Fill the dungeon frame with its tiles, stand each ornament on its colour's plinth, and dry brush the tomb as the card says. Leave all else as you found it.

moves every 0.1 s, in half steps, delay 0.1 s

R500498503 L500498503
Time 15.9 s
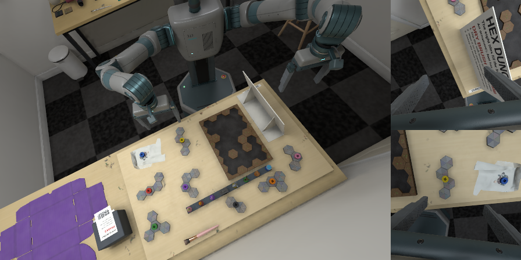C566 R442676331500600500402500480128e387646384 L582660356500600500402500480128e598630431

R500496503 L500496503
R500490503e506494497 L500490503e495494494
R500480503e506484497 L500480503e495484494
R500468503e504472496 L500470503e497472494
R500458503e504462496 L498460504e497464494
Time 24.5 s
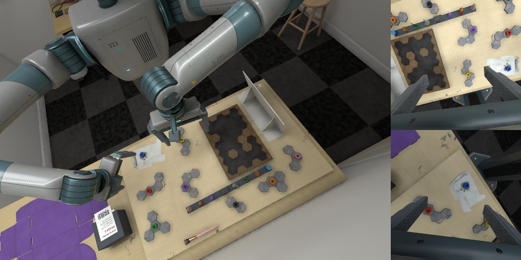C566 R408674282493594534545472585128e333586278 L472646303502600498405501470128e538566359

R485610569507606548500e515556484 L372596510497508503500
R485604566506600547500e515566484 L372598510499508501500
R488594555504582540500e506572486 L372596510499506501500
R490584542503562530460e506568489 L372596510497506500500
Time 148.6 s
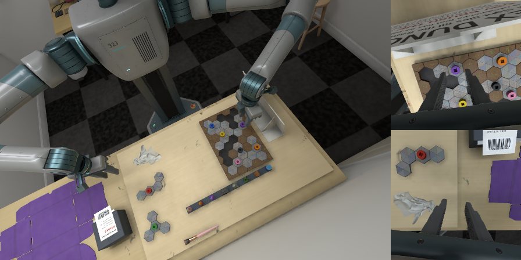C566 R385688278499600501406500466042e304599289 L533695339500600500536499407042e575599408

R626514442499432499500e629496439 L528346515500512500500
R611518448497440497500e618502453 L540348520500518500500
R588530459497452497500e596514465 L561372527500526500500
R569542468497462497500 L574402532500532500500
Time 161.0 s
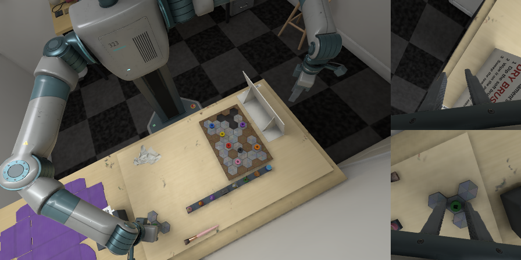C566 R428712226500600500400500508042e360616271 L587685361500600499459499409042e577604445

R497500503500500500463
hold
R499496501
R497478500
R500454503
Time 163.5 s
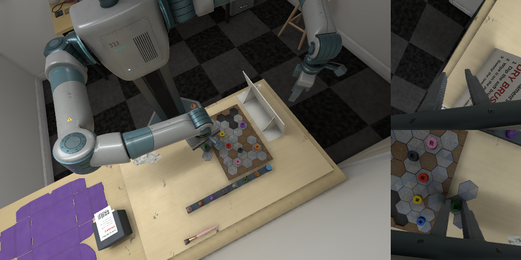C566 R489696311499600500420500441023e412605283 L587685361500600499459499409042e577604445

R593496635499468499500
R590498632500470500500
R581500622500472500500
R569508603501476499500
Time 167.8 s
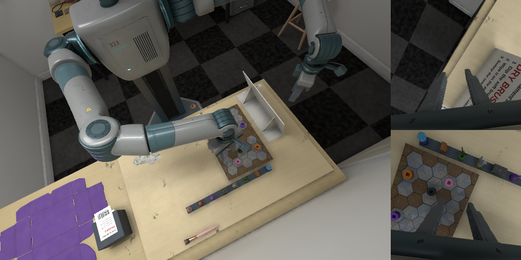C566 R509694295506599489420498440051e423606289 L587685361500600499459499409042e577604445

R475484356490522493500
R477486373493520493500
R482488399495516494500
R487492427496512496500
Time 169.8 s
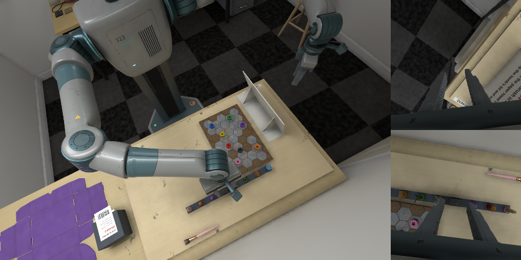C566 R505690261510598481410500456051e415605282 L594685383500600499467499405042e576604467

R467498476500504500500 B497503508
B499501504
R489498494 B500501502
R487498495500502500500 B500500504
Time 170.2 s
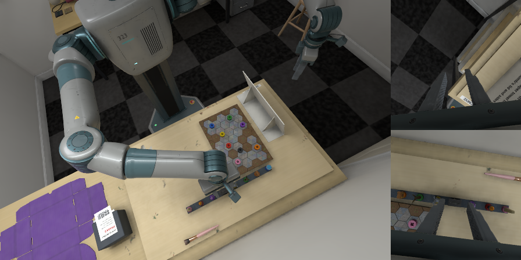C566 R504690260510598481410500457051e414604282 L595685390500600499470499405042e575604473

R480498491 B500501506
R471498489500504500500 B500502509
R460496483500506500500 B501503511
R451498477500508500500 B500504514
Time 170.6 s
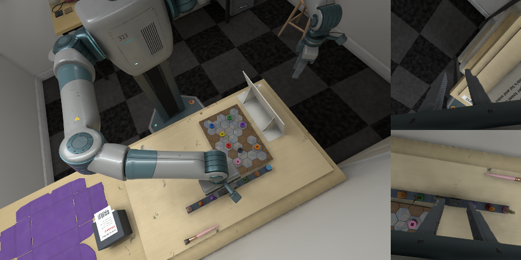C566 R504690260510598481410500456051e415604281 L596685393500600499471499404042e575604475

R444498473500508500500 B500504517
R436500470500508500500 B500504519
R430498467500510500500 B501504520
R425498464500510500500 B501505521
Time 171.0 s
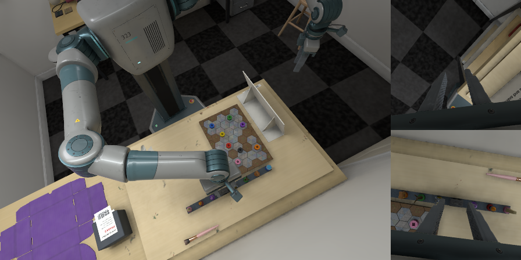C566 R505690261510598481410500456051e415603279 L599686402500600499476499403042e574604484

R422498461500510500500 B501506523
R419498461500512500500 B500506524
R415498459500512500500e438490481 B500506525
R412496459500512500500e436492481 B500505525
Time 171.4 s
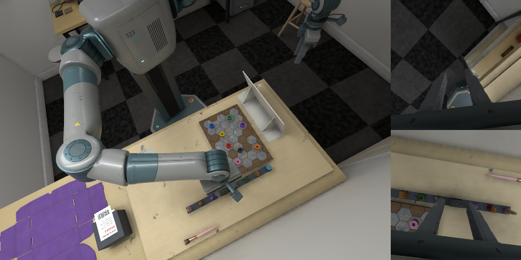C566 R505691260510598481410501456051e416603276 L602685415500600499482499402042e572604495

R412496456500512500500 B501505525
R415500456501512501500 B500506524
R416500458501512501500 B500506524
R421498462501512501500 B500505523
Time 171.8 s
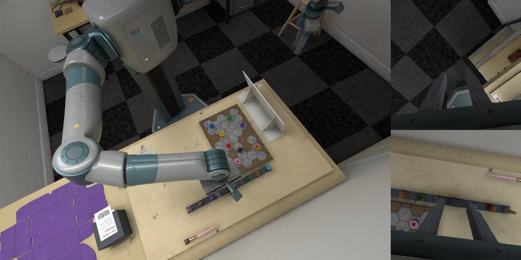C566 R505690260510598481410501456051e416601273 L604685430500600499489499401042e568604507

R423496465500510500500 B501505522
R428498464500510500500 B501505520
R433500467500508500500 B500505518
R442500470500508500500 B500504517
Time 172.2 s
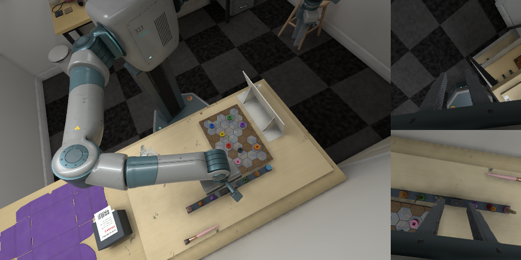C566 R505690260510598481410500456051e416601272 L606685443500600499495499400042e565604518

R447500476500508500500 B500503515
R455498479 B501502512
R464500482500506500500 B500502509
R472500485e487494498 B500502506
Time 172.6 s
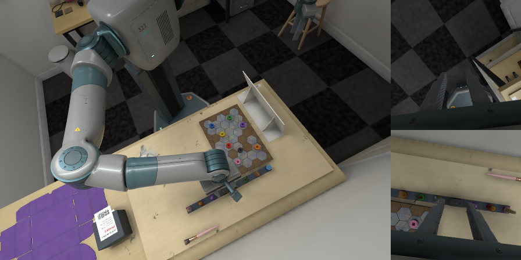C566 R504690260510598481410501456051e415601271 L606685452500600499500499400042e562604525

R483500491e497494500 B500501504
Re504494502
hold
R497498500
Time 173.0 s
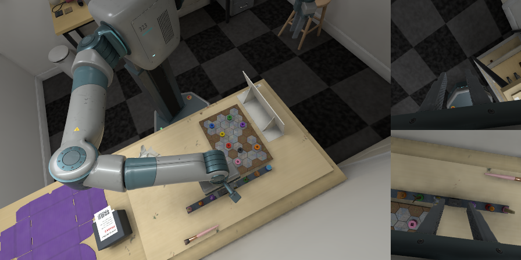C566 R504690260510598481410500457051e415600270 L606685455500600499501499400042e561604527

R497498500500500500500
hold
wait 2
R499518501
R499536501
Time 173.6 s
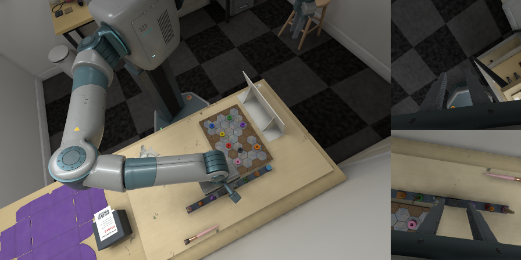C566 R504691260509598481410500457051e415600271 L606685454500600499501499400042e561605527

R499556501
R499564501
R499566501
R499562501
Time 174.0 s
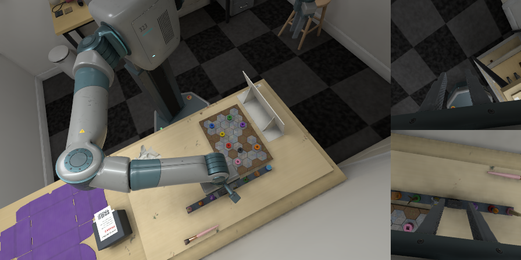C566 R504698260509598481410500457051e417604270 L606685454500600499501499400042e561605527

R497552500
R497542500
R497526500
hold
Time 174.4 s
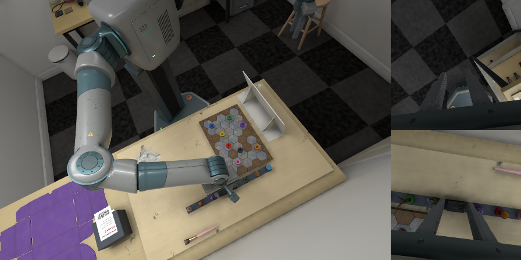C566 R504708260509598481410500457051e419610270 L606685454500600499501499400042e561605527

hold
hold
R497498500500500500460
R497498500500500500460
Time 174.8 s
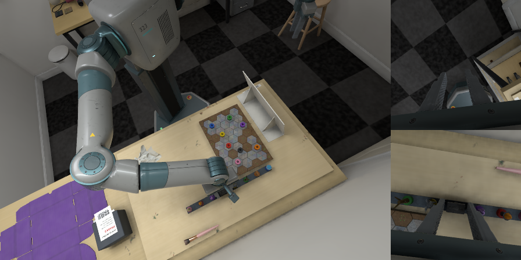C566 R504710260509598481410500457051e419611271 L606685454500600499501499400042e561605527

R497498500500500500460
R497498500500500500490
R497498500500500500490
R497498500500500500490
R497496500
R499478501
R498456504
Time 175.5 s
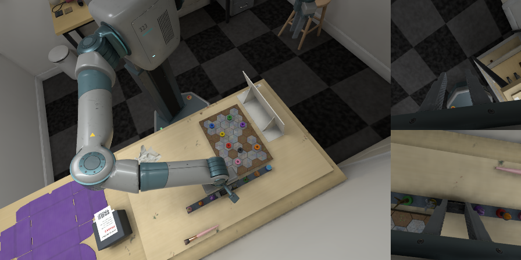C566 R504710260509598481410500457039e419611271 L606685454500600499501499400042e561605527

R505432517e506462503
R513424534
R532436569
R546458602501502501500
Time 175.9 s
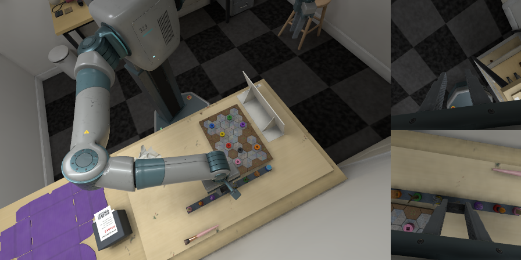C566 R505699263509598481410500457039e418605271 L606685454500600499501499400042e561605527

R561480629
R569492644e602488533
R569498647500502500500
R565500639
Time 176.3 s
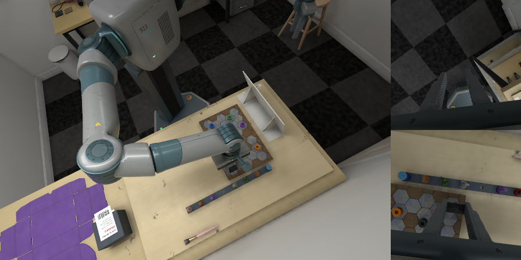C566 R516696284508598481410500457039e430602274 L606685454500600499501499400042e561605527

R553506618501502499500
R541512590501502499500
R524524555
R509530527
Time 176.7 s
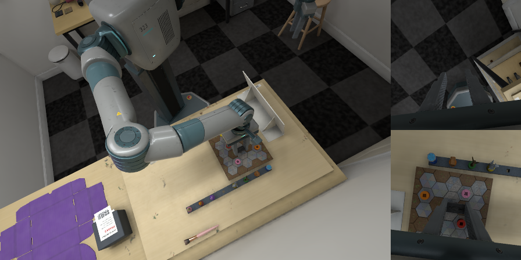C566 R525697304508598481409499459039e446602281 L606686455500600499501499400042e561605527

R500526508
hold
hold
hold
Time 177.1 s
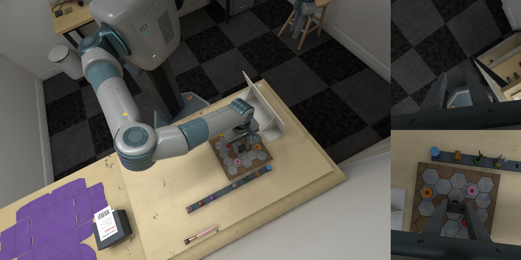C566 R526701306508598481409500459039e449605282 L606685454500600499501499400042e561605527

R499502499
R499506499
R499512499
R497514500
R497516500
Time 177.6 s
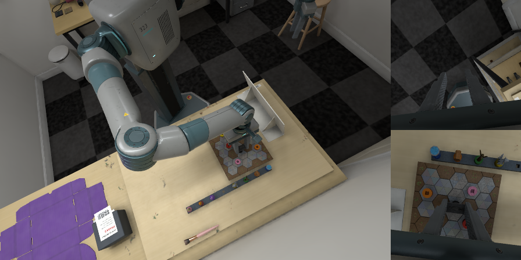C566 R526702305508598481409500459039e449605282 L606685454500600499501499400042e561605527

R497518500
R497514500
hold
hold
